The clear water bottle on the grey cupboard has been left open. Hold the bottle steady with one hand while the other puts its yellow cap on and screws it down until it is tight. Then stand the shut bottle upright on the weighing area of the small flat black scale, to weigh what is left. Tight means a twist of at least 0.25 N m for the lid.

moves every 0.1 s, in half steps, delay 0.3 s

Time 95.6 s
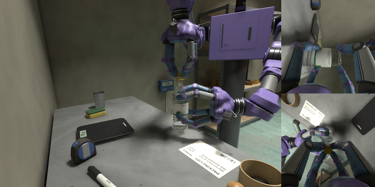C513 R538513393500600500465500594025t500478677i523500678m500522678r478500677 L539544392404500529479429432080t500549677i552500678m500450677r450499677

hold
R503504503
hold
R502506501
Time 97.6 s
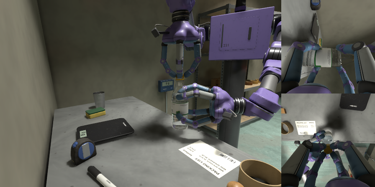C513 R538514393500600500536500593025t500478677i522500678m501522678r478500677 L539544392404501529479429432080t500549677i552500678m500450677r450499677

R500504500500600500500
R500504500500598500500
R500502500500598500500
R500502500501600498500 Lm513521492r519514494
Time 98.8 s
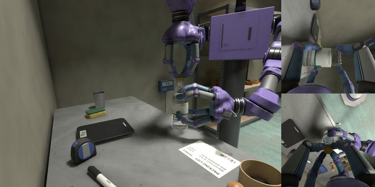C513 R538514393500600500557500418025t500478677i522500678m501522678r478500678 L539544392404500529479429432080t500549677i552500678m500450677r450499677

R500502500500600500500
R501504503500598500500
R502504501500598500500
R500504500501600498500
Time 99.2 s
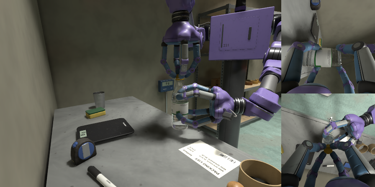C513 R538514393500600500480500402025t500478677i522500678m501522678r478500678 L539544392404500529479429432080t500549677i552500678m500450677r450499677

R500502500501600498500
R499502502500600500500
R502504501500598500500i478503487m498476486r521498488
R502504501500598500500
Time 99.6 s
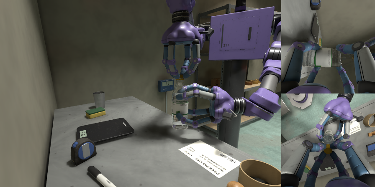C513 R538515393500600500420500439025t500478677i522499678m501522678r478500678 L539544392404500529479429432080t500549677i552500678m500450677r450499677

R500504500501598498500i477508487m493476486r520494489
R500502500500580500500i477510487m490476486r520491489
R500502500500544500500i478513487m487477486r520488488
Ri478514487m485477486r520486488
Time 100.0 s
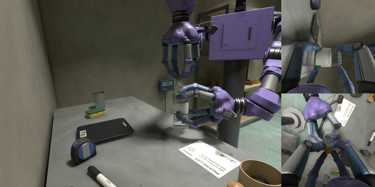C513 R538515393500600500400500496025t500478677i522495677m507522677r479505677 L539544392405501530478430432080t500550677i552500678m500450677r450500677

Ri479515488r521484488
Ri480516488m484477486r521483487
Rt501512494i483511491m490480489r519488490
Rt500505498i494504497m496493497r507496497
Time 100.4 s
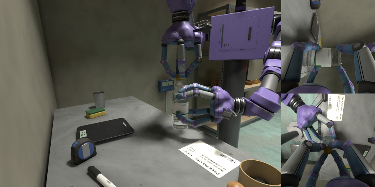C513 R538515393500600500403500523024t500478677i521494677m507521677r478506678 L539544392405501531478429433080t500550678i552500678m500450677r450500677

Rt500499500i501500500m501501500r500501500
Rt500497500i503500500m500503500r497500500
Rt500496500i504501500m499504500r495499500
hold
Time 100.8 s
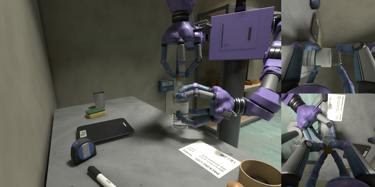C513 R538515393500600500403500523026t500477677i522493677m507522678r477507678 L539544392405501530478429433080t500550678i552500678m500450677r450500677

Ri503501500m499503500
R500500500i501501500r499500500
R500500500498502499500t500496500i506502500m498506500r495498500
R501500503490512498500t500485501i516504502m496516501r485496501 Lt500486495i476489491m512520493r518513494
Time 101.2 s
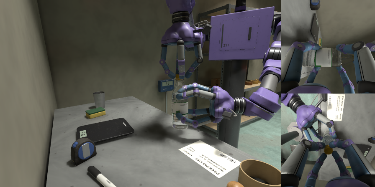C513 R538515393500600500403500524033t500473677i525494677m507526678r473506678 L539544392404500530479429433080t500550678i552500678m500450677r450500677

R500500506479526498500t500485501i516504502m495516501r485495501
R499500508471538497500t500488501i513504502m496512501r488496501
R501502509467544496500
R502502507464548494500m498502500
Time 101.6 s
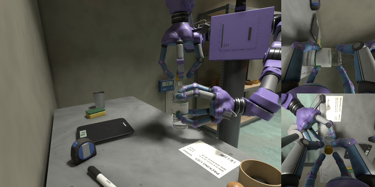C513 R538515393500600492405503533057t500462678i537497678m503538678r462503678 L539544392404500529479429433080t500550677i552500678m500450677r450500677

R502504505462548493500i500501500m499500500r500499500
R503506499462548493500
R501512492464546494500t500504500i497500500m500497500r504499500
R497512486467542496500t500503499i495500499m500496499r505500499
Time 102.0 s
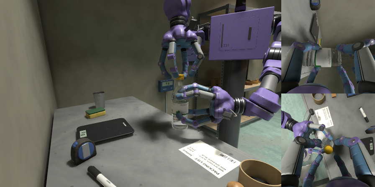C513 R538515394498595470419516557067t500457679i543499679m500543679r457501679 L539544392404500529479429433080t500550677i552500678m500450677r450500677

R495510485474536496500t500503500i496500500m500498500r503500500
R498504488484522498500t500504500i495500500m500496500r505500500
R500502496m500497501
R500500500497500501500t500504500m500496500
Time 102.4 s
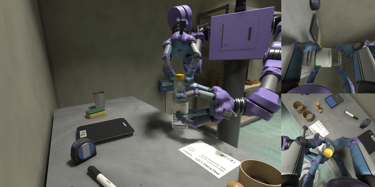C513 R537517391488586450442535573062t500460678i540500679m500541678r460500679 L539544392404500529479429433080t500550677i552500678m500450677r450500677

Rt500501499i497500499r503500499
Rt500505498i491500497m500492497r508500497
Rt500501500i498500499m500498499r502500499
R501502503t500504499i494500498m500494498r506500498
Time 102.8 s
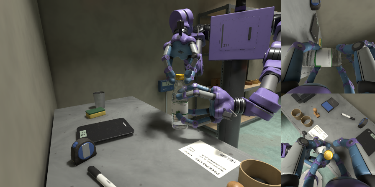C513 R537517390486583446447540575054t500464678i536500679m500537679r464500679 L539544392404500529479429433080t500550677i552500678m500450677r450500677

R502504505t500505502i499500502m500495502r501500502
R502502505t500502501m500494502
Rt500502501i499500502m500499502r501500502
R500500500t500504500i496500500m500504500r504500500
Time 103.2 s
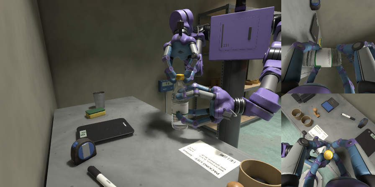C513 R537518391486583446447540575044t500468678i530500677m500531677r470500677 L539544392404500529479429432080t500550677i552500678m500450677r450500677

Rt500503499i496500498m499496498r504500498
Rt500506497i491500495m499489495r509500495
Rt500509495i487500492m500482492r514500492
Rt500509496i487500494m499482492r515501493 Li475490491r517513495
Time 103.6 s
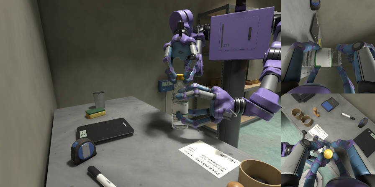C513 R538518391486583446447540575040t500471679i528500679m501531679r471500679 L539544392404500529479429432080t500550677i552500678m500450677r450500677

Rt500505498i493500497m498485493r513502494
Rt500502499i493500497m497486493r513503494
hold
hold
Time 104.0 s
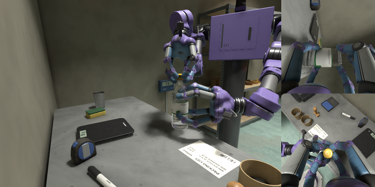C513 R537518391486583446447539575027t500479675i520499674m503526677r474497677 L539544392404500529479430432080t500550677i552500678m499450677r450500678

Ri494501497 Lt500492498i485496496m504511498r510504498
Lt500499500i498499500m501501500r501501500
Lt500502500i502500500m500498500r498500500
Lt500504500i504500500m501497500r497501500
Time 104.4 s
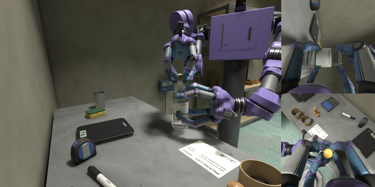C513 R537518391486583446447539575027t500479675i520499674m503525677r474497677 L539544392404500529479430432080t500550677i552500678m499450677r450500678

Lt500509500i509499500m502491500r491501500
Rr513504494 Lt500516500i515499500m502484500r484501500
Rm497487494 Li516498500r488500500
Lt500507501i508499501m501492501r493500501
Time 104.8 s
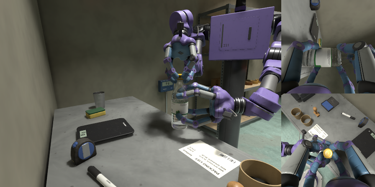C513 R537518391486583446447539575027t500479675i520499674m503525677r474497677 L539544392404500529479429432089t500555678i556501678m498446678r445500678

Li501500501
hold
Rm497488494 L504500500t500511500i509500500m500489500r488500500
L512500496t500513500i512500500m500487500r487500500
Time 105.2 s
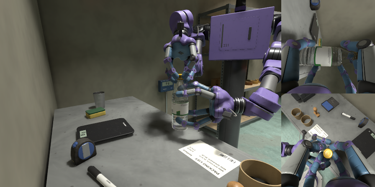C513 R537518391486583446447540575026t500479675i519499674m503525677r474497677 L539544392404500529479429432115t500568678i570500679m500433678r434500679

R497494501500502500500 L526498493
R490486503500504500500r512504494 L546496488
R478480502500506500500 L561492488
R460480503500508500500 L572486487
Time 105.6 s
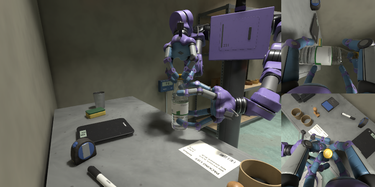C513 R537518391486583446447540575026t500479675i519499674m503525677r474497677 L541544391404500529479429433137t500579679i578500679m500422679r422500679

R442480505500510500500 L575480491
R424482507500510500500 L574476493
R415484507499510502500 L571472496
R410488510499510502500 L571468496
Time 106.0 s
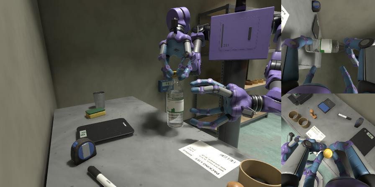C513 R531515391483583447450540577026t500479675i519500674m503525677r474497677 L554542389404501529479429433140t500580679i580500679m500420679r421500679

R410490510499510502500 L568470497
R409494507500512500500 L559474498
R409496507499512502500m496488494 L546478499
R411498508499510502500 L536484497
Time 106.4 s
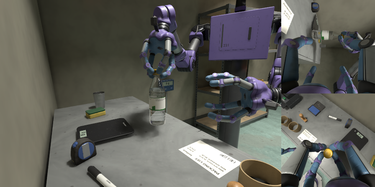C513 R513512393479583448456539581026t500479675i519500674m503525677r474497677 L569535388404501529479429433140t500580679i580500679m500420679r421500679

R411498508499510502500 L522490498
R409502507497510501500
R409504507497510501500 L503500499
R410508510499512502500
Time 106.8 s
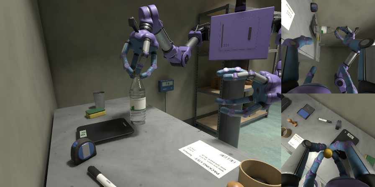C513 R494512394476583450463539584026t500479675i519500674m503525677r474497677 L578531387404501529479429432140t500580679i580500679m500420679r421500679

R417508508499512502500
R427512505499510504500
R443514503499508504500t500501499
R461516502499508502500
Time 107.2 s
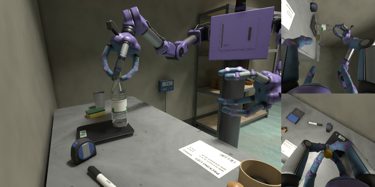C513 R474514396472584452469539587026t500479675i519500674m502525677r474497677 L579531387404500529479429432140t500580679i580500679m500420679r421500679

R475514503499506502500
R488510502499504502500r513504493
R496506499i494500496
hold
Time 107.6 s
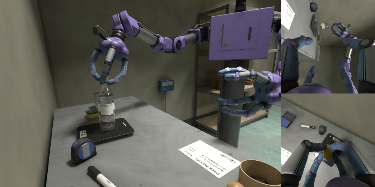C513 R463517396469583454475540588026t500479674i519500674m502525677r474497677 L579531387404500529479429432140t500580679i580500679m500420679r421500679

R500500500
hold
hold
hold
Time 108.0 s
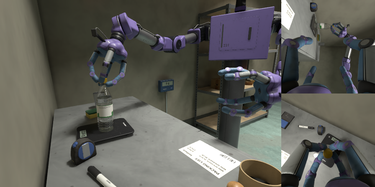C513 R462519396468583454475540588026t500479674i519499674m503524677r474497677 L579531387404500529479429433140t500580679i580500679m500420679r421500679

hold
L500502500
L502504501
Rr513505494
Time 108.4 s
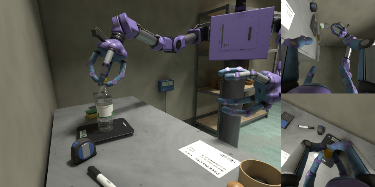C513 R462519396468583454475540588026t500479674i519499674m503524677r474496677 L579531387404500529479429433140t500580679i580500679m500420679r421500679

hold
hold
R500500500t500501500i496500498m498494497r507503497
Rt500501500i499500500m500499500r501500500
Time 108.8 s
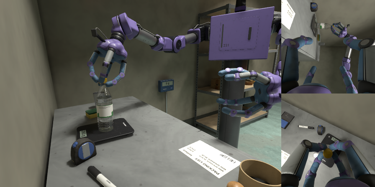C513 R462519396468583454475540588026t500479674i519499674m503524677r474496677 L579532387404500529479429432140t500580679i580500679m500420679r421500679

Rt500498500i502500500m500502500r498500500
Rt500496500i504500500m500504500r496500500
R500502500t500488501i512500501m499511500r490501500
Rt500486503i516501503m498513501r487503501
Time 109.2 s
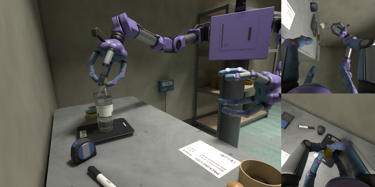C513 R462519396468583454475540588027t500479675i520499674m503525677r473496677 L579532387404500529479429433140t500580679i580500679m500420679r421500679

Rt500488503i514501504r491503501
Rt500493502i509501503r495502501
R502494501t500491501i510500502m499507501r494501501
R505484504499502502500t500493501m499506501
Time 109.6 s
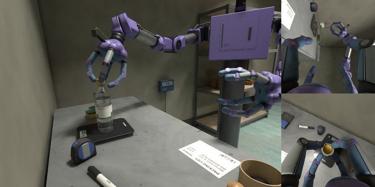C513 R462519396468583454475540588050t500466677i532499676m501536678r463498678 L579532387404500529479429433140t500580679i580500679m500420679r421500679

R510472513497502503500i506500501
R519460523494500504500
R528454533493500506500
R537456538493500506500
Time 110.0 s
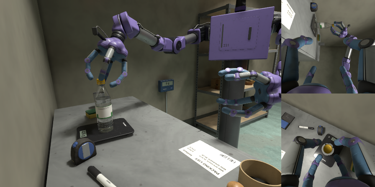C513 R463515397467582453476540588068t500456679i543500678m500544679r457499679 L579532387404500529479429432140t500580679i580500679m500420679r421500679

R542460545493498506500
R545462550493498506500
R547466549493500506500
R543472543494500504500
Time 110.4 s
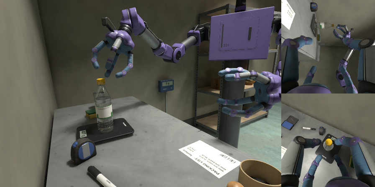C513 R470506405463577449473544586069t500456679i544500679m500544679r456499679 L579532387404500529479429433140t500580679i580500679m500420679r421500679

R534476535496500505500
R524480527497500503500
R516488515
R506494507
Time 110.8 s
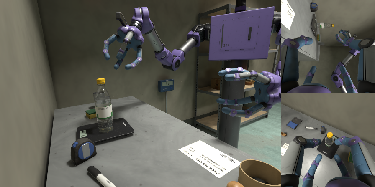C513 R479499414459573445471547584069t500456679i544500679m500544679r456499679 L579532387404500529479429433140t500580679i580500679m500420679r421500679

hold
hold
hold
hold
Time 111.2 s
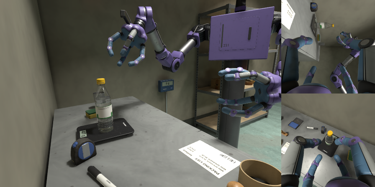C513 R481497416459572444471547583069t500456679i544500679m500544679r456499679 L579532387404500529479429433140t500580679i580500679m500420679r421500679

hold
hold
hold
R500500500499500502500
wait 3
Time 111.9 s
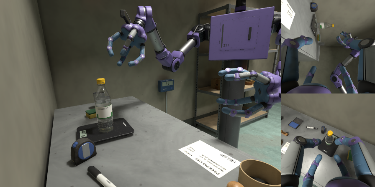C513 R481497416459572444471547583069t500456679i544500679m500544679r456499679 L579532387404500529479429433140t500580679i580500679m500420679r421500679

hold
hold
hold
hold
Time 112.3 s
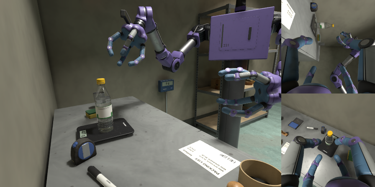C513 R481497416458572444471547583069t500456679i544500679m500544679r456499679 L579532387404500529479429433140t500580679i580500679m500420679r421500679

hold
hold
hold
hold
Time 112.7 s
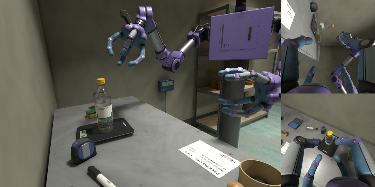C513 R481497416458572444471547583069t500456679i544500679m500544679r456499679 L579532387404500529479429433140t500580679i580500679m500420679r421500679

done
